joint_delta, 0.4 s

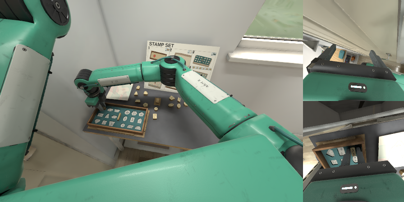R joints 84 -8 -96 72 -94 83 -168, 542 188 36, 0 1 -100, 93 -36 -1, 20. L joints 115 -16 3 83 -141 -112 -74, 238 297 767, -39 76 -53, 68 -15 -72, 110. Torso joints 557. Base. Head -12 52. Camera 129 -15 560, 60 -13 -79, -21 -98 0

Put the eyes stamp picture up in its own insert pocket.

R512501509506508510503500 B500500500
